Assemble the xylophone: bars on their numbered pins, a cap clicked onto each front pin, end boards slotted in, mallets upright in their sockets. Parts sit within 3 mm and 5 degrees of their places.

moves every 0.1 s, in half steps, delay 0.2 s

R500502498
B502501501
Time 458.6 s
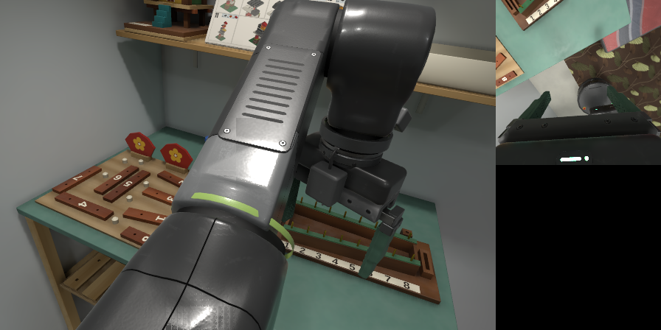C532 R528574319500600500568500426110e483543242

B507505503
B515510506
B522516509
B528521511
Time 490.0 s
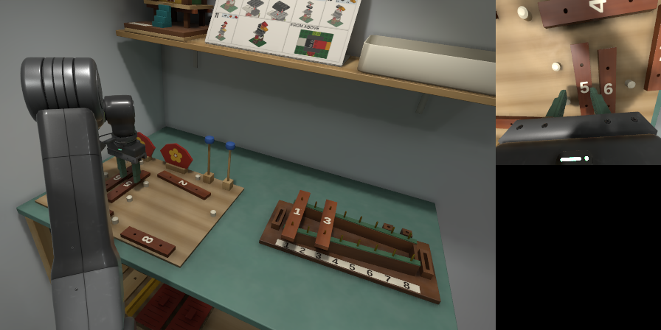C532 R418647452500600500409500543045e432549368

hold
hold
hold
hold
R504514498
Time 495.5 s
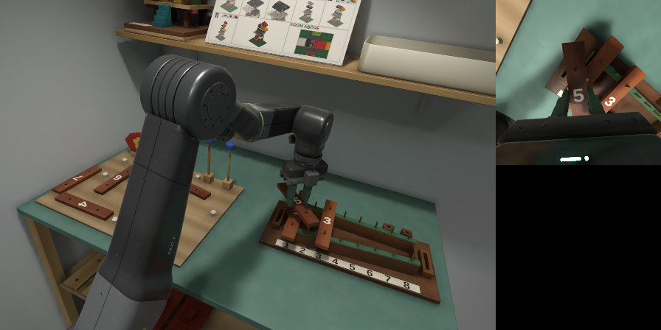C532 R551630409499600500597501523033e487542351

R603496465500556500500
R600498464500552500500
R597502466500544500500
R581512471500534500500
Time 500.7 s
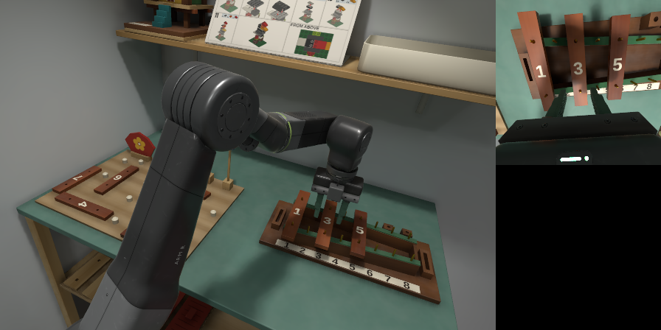C532 R557631396501600501594500465046e488540344

R412512495498468501500
R418512494501464502500
R420510493501464502500
R421510495500464500500
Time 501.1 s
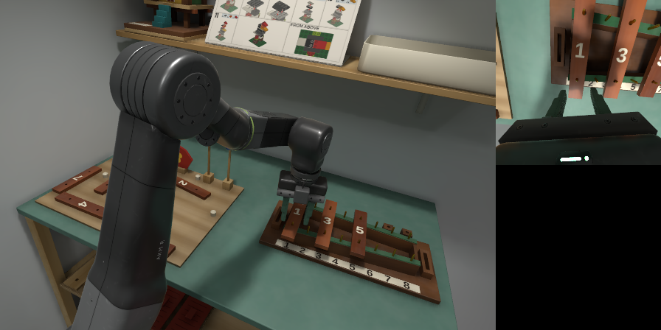C532 R537633395500600500599500487046e476535338

R421510495500464500500
R421510492501464502500
R422510494501466502500
R421510495500466500500
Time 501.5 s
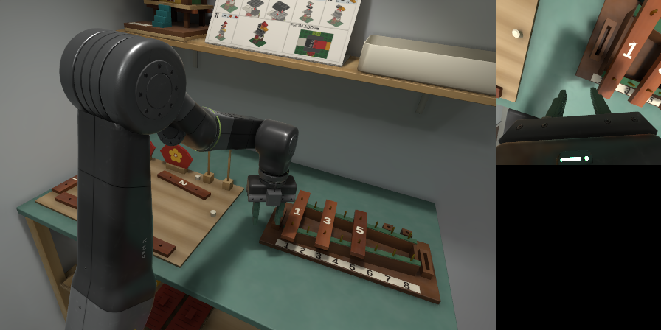C532 R519635394500600500599499515046e467532332

R421512495500464500500
R421512492499464503500
R422510494499464503500
R422510494500466500500
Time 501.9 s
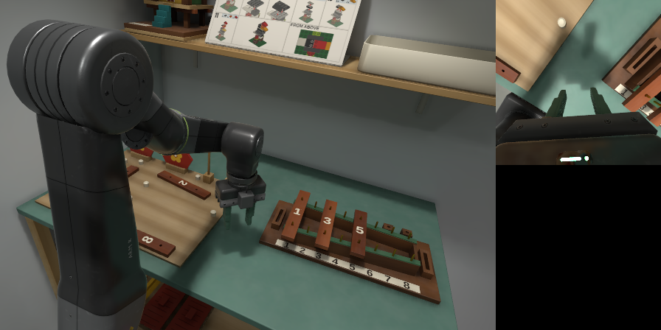C532 R501637393500600500591500541046e460530326

R422510494500466500500
R421510495501464502500
R421510495501464502500
R422512494501466502500
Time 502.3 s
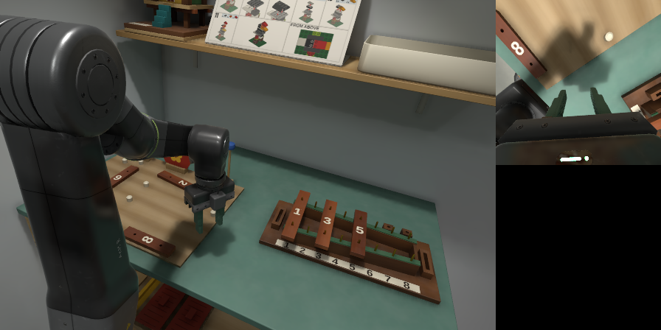C532 R483639392501600500576499565046e456529320

R422512494501466502500
R421514495501466502500
R421516495501466502500
R432524496498472501500
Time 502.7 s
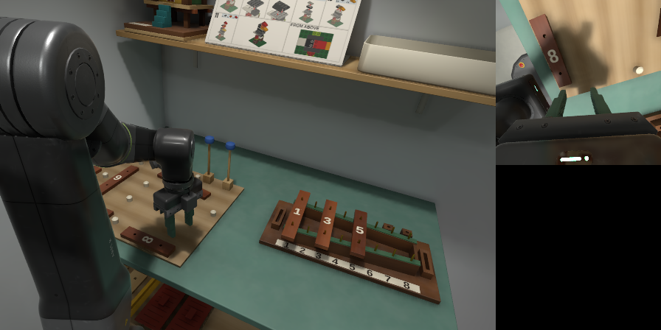C532 R465641391501600501557499582046e453528316

R448530498498482501500
R468530497501490502500
R486526498
R497516499
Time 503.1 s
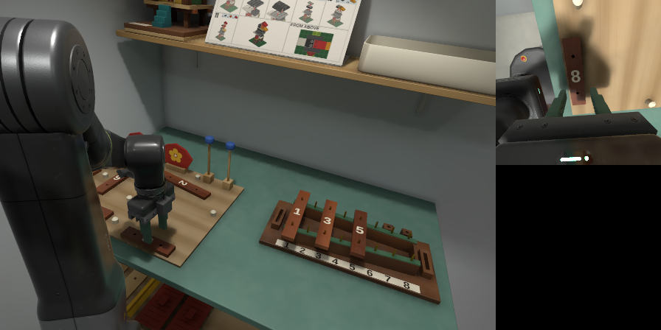C532 R453647390501600500543500590046e452529319

hold
hold
hold
hold
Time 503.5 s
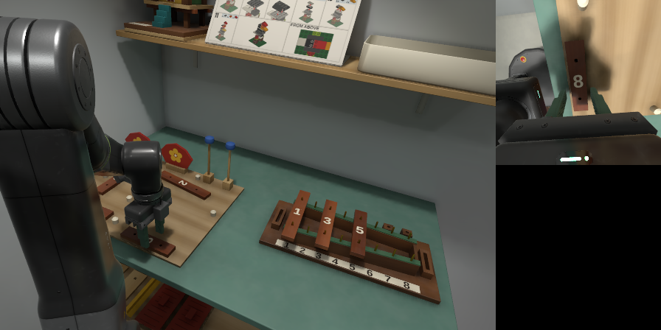C532 R452649390500600500543500590046e451529320

hold
R503502501
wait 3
R503514501
R504526503500498500500
R504526503
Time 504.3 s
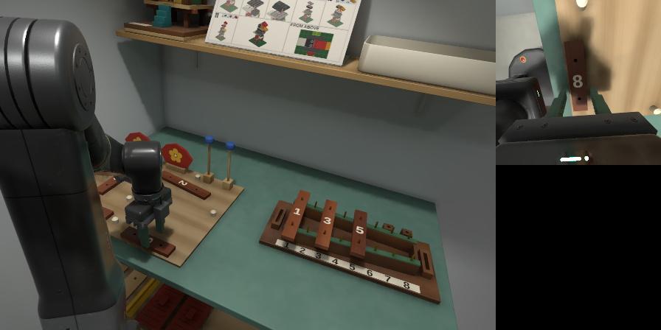C532 R452649390500600501543500590046e451529321

R503520501
R502514499
R502510499
hold
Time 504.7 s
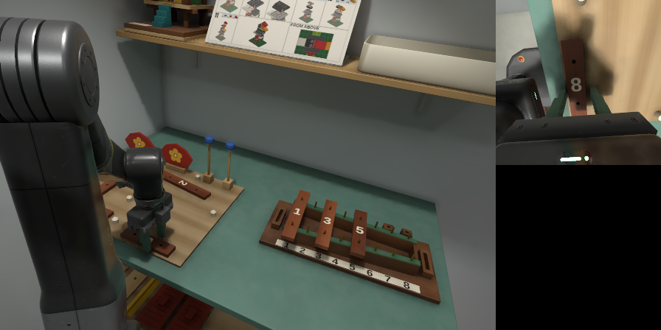C532 R453654391500600500542500591046e450529325

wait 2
R502502499500500500460
R502502499500500500460
R502500499500500500460
hold
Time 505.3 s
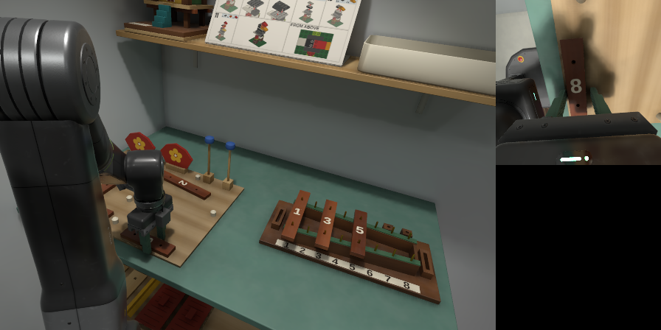C532 R453655391500600500542500591046e450530326

R502502499500500500490
R502502499500500500490
R502502499500500500490
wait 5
R502486499
R504468498
R521452497501504502500
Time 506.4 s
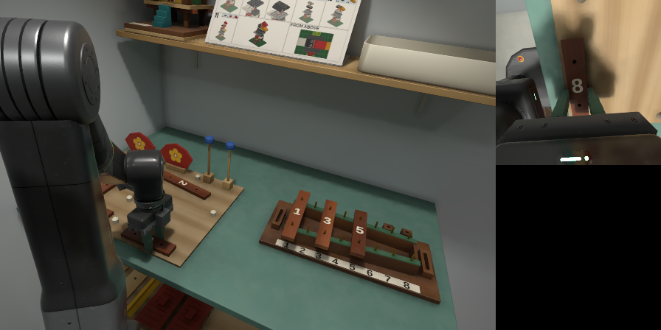C532 R453655391500600500542500591033e450529325

R540442497501508502500
R568446495500514500500
R591456493499522498500
R603470494499528498500
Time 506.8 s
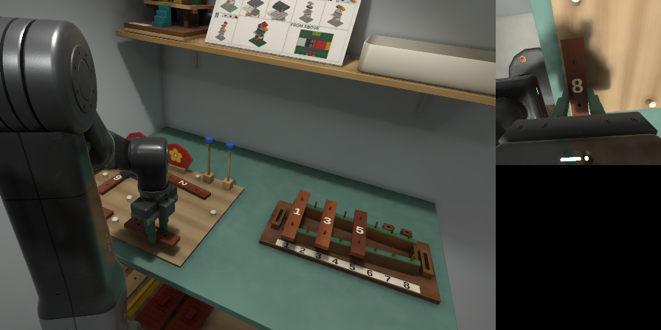C532 R459643391500600501546499589033e453528315

R608480494499530498500
R609486493500530500500
R611490492500530500500
R611494492499530498500
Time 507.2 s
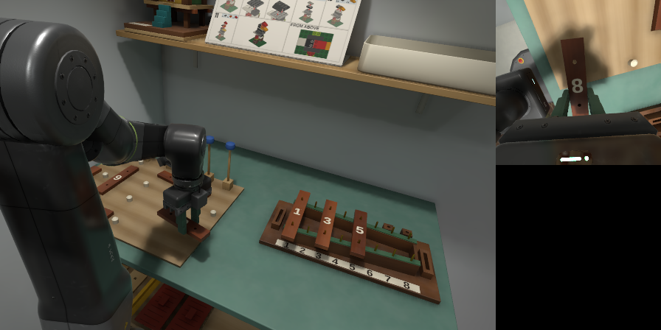C532 R481636389500600501564500577033e455528316

R609494493499530498500
R609492493497530499500
R611492492499530498500
R611494492499530498500
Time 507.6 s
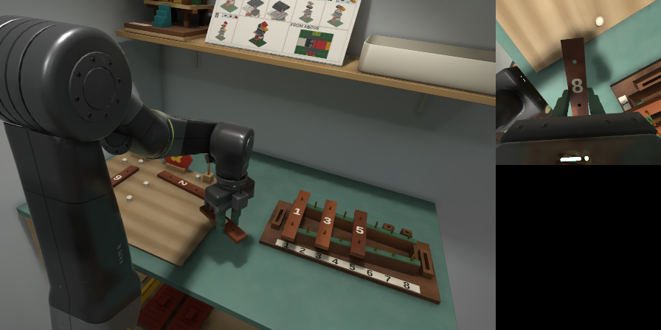C532 R505634388499600500579500561033e461529323

R609494491500532500500
R609494493500532500500
R611492492499530498500
R609492493499530498500
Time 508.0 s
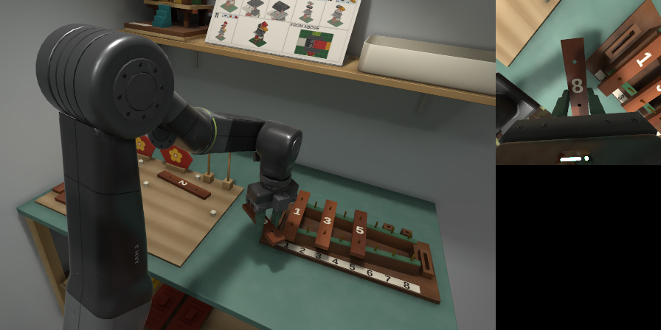C532 R529632386499600500592501540033e471532331

R609492491500530500500
R609492491500530500500
R609492491499530498500
R609492491499530498500
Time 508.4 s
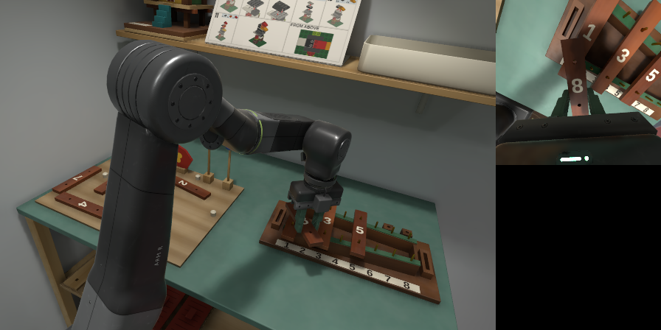C532 R553629385499600500598501518033e485537338

R609492491500530500500
R607492492502530499500
R608492494501530497500
R609492491499530498500
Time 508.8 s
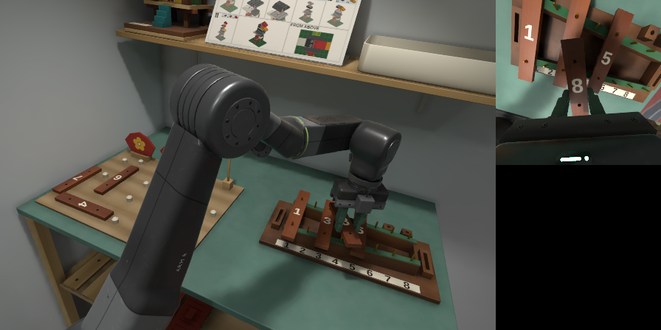C532 R577627383499600500600501495033e501545343

R609498491500528500500
R605506493500526500500
R599516494502522499500
R578530492502516499500
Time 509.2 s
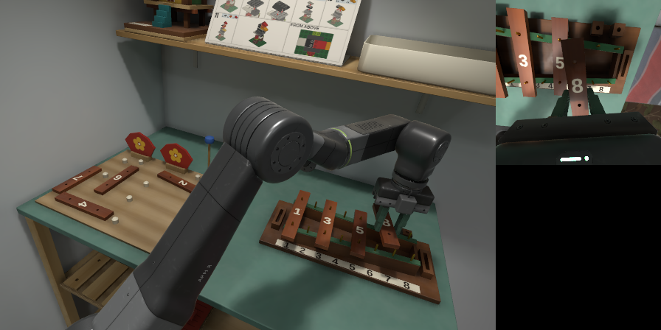C532 R600626382499600500596500473033e519560348

R555540494500510500500
R530538497499504498500
R510530498
R502516499
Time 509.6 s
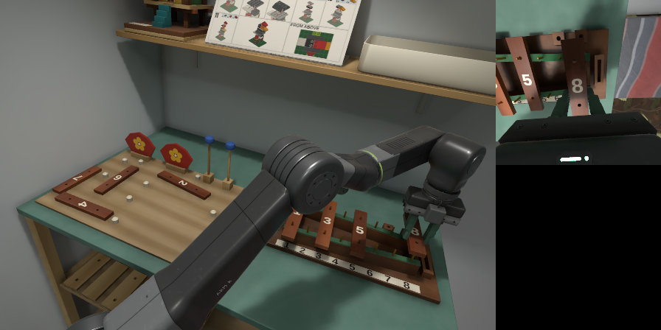C532 R615633381499600500593501462033e530572350

hold
hold
hold
hold
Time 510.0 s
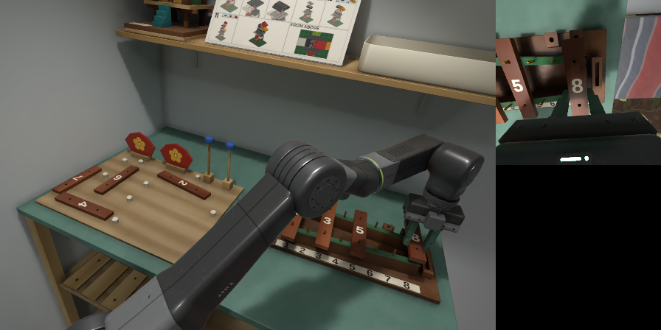C532 R616635381500600500593500463033e530572351

hold
R502502495
hold
R501500497
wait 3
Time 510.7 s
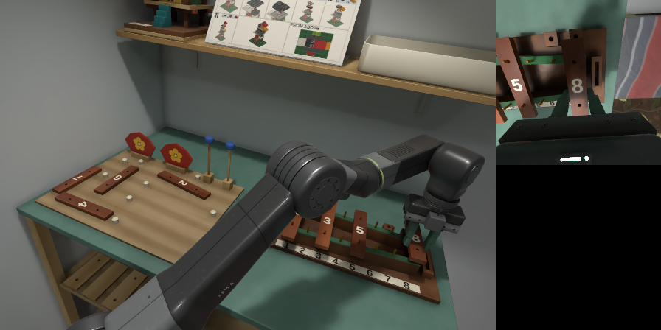C532 R615635381500600500593500463033e530572350

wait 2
R502504499
R502510499500502500500
R503512496
R503512496
R501512497
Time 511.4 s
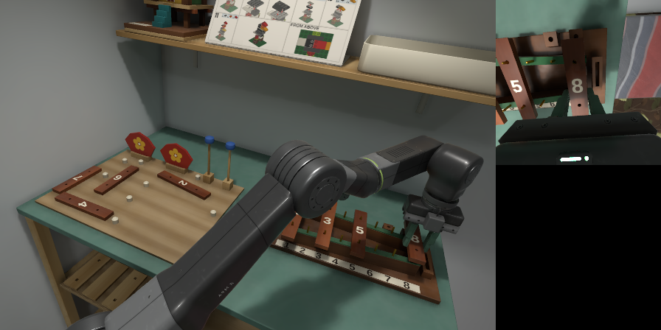C532 R616637381500600499592500462033e530572350

R502512499
R502510499
R501512497
R501512497
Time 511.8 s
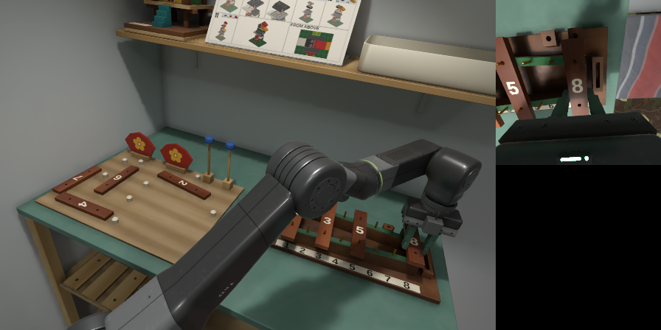C532 R616639381500600499592500462033e530572351

R502512499
R502512499
R501512497
R501508497
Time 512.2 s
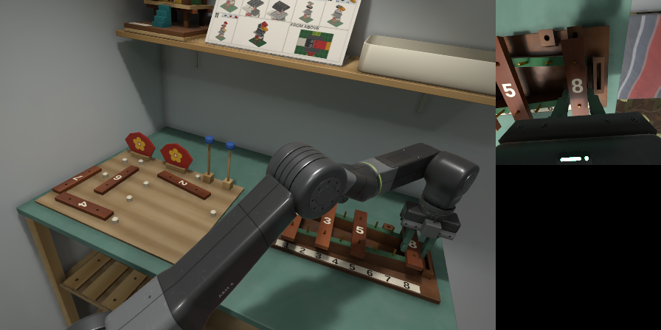C532 R616641381500600499592500462033e530572351

hold
hold
R501502497500502500510
R501502497500502500509
hold
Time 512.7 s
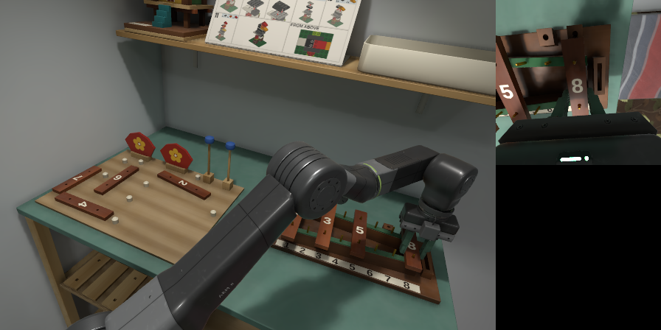C532 R616642381500600499592500462033e530572351

R502502499
hold
hold
hold
hold
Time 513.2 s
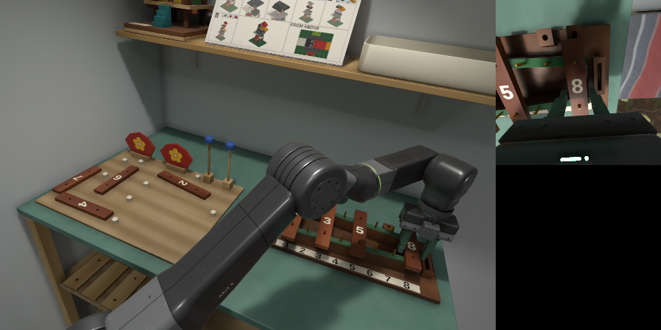C532 R616642381500600499592500461042e530572351

hold
R501486497503500501504
R499470498
R487452501500500500500
R471442509500504500500
R442444518500512500500
R419458525500518500500
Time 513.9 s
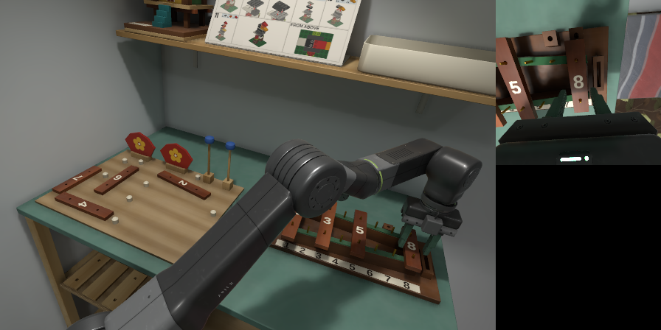C532 R613634381500600500592500461046e527568350

R405474529500524500500
R402490530500528500500
R402502530501530502500
R399506529501530502500
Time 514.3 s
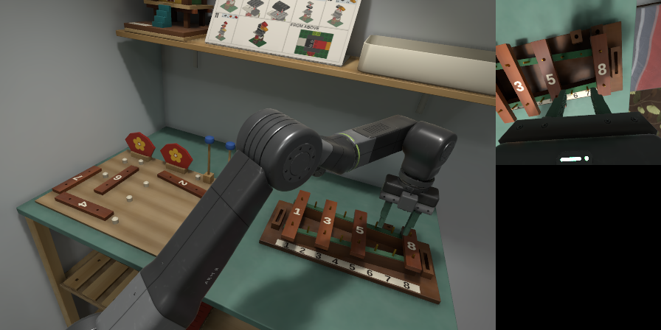C532 R595626387500600500585500447046e511554349

R400510531500530500500
R400514531500530500500
R402516530501530502500
R402516530501530502500
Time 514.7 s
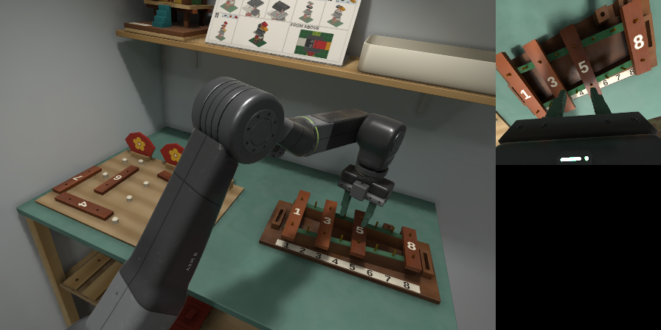C532 R572628395501600500570499429046e495544347

R402516530501530502500
R400516531501530502500
R400516531501530502500
R402516530501530502500
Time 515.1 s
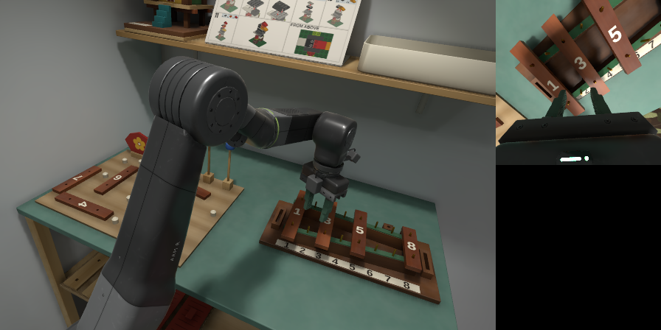C532 R550631402500600500552500414046e483539346

R402516530500530500500
R402516530500530500500
R402516530501532502500
R400516531501532502500
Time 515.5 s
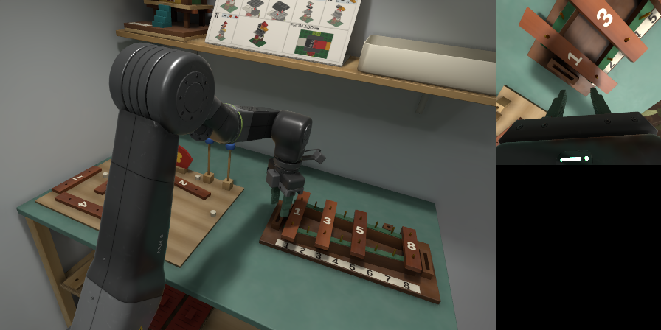C532 R527634409501600500531500405046e473536345

R401516533501530502500
R402518530501530502500
R402518530501530502500
R400516531501530502500
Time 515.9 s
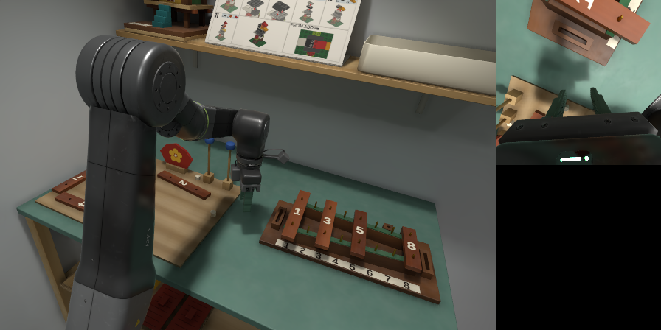C532 R505638416500600500507500400046e465535345

R402516530501530502500
R402516532500530500500
R403516538500530500500
R407516546501532502500
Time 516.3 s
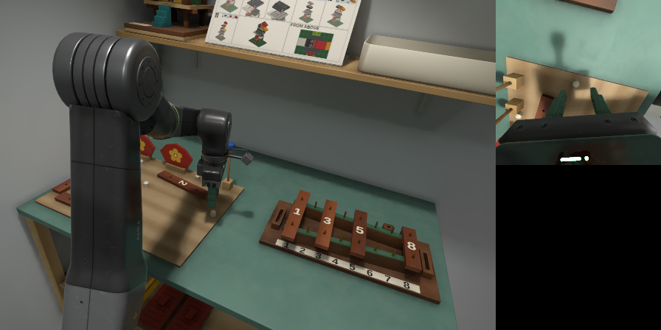C532 R482641423500600500484500401046e457536348

R419516558501532502500
R434514571501530502500
R460512580501526502500
R487508586501522502500
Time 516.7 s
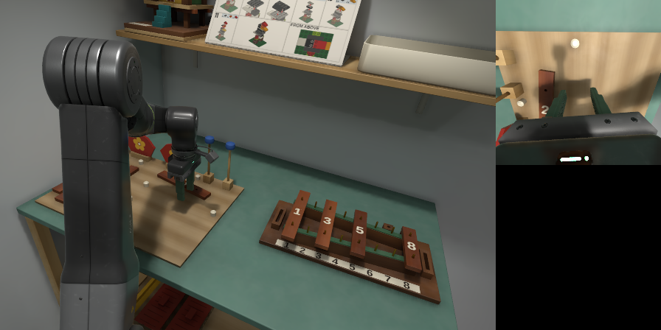C532 R463644435501600500461500408046e451540357

R504508580501518502500
R508508565502514499500
R507512543502508499500
R504516522
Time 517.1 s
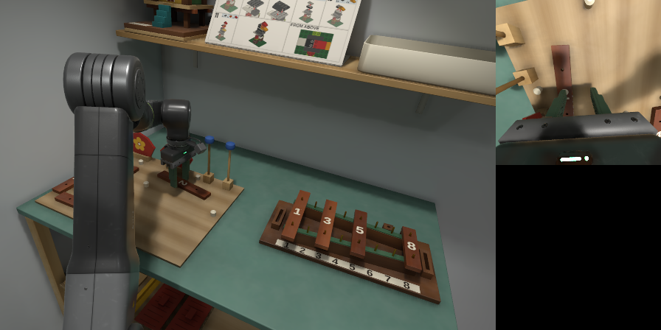C532 R460646453500600499447499415046e450548371

R504512509501502502500
hold
R501500497502500499500
hold
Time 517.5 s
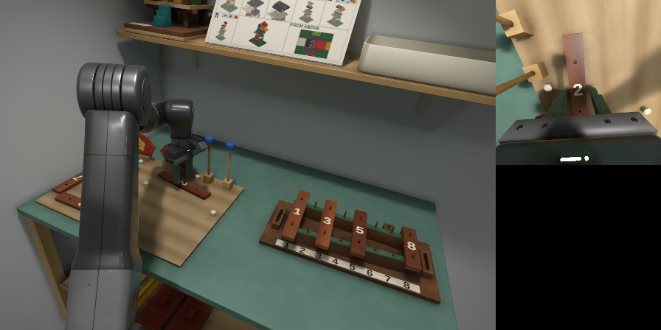C532 R460649458500600500444499417046e450551374

hold
R501514497
R501526497
R501526497500498500500
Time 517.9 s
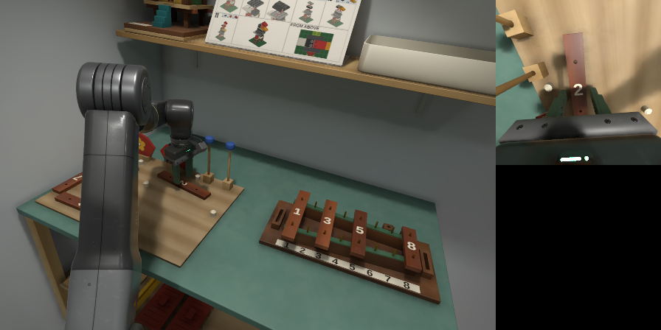C532 R460649458500600501444501417046e450551374

R502518499
R501510497
hold
hold
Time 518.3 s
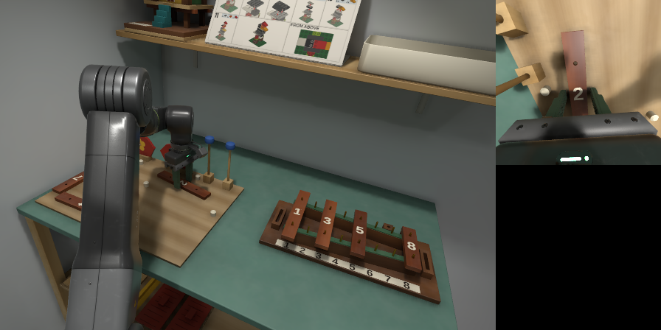C532 R460654458500600500445500416046e450552376

hold
R501500497500500500460
R501500497500500500460
R502500499500500500460
hold
R501500497500500500462
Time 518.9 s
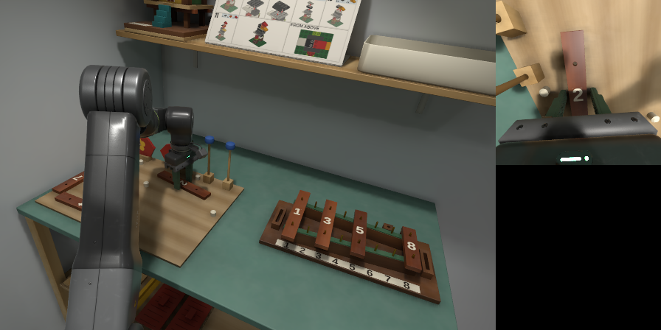C532 R460654458500600500445500416038e450552376

hold
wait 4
R501486497
R500470496
R496458478500492500500
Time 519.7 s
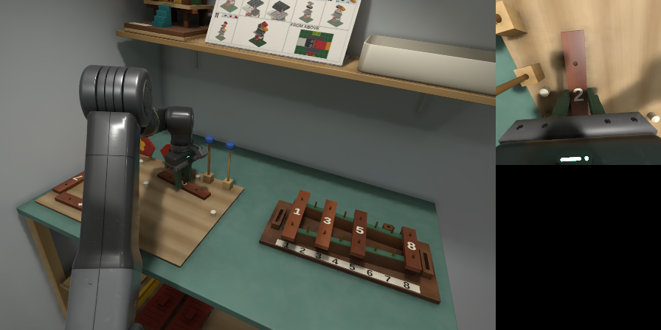C532 R460653458500600500445500416033e450552376

R491456458500482500500
R488466431500470500500
R488480413500458500500
R508486413500450500500
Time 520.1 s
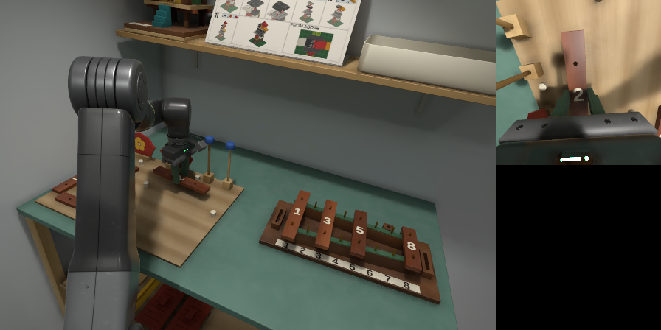C532 R458645449500600500457500410033e450545366

R536486421498448501500
R567484436498446501500
R587480451500442500500
R597480462500440500500
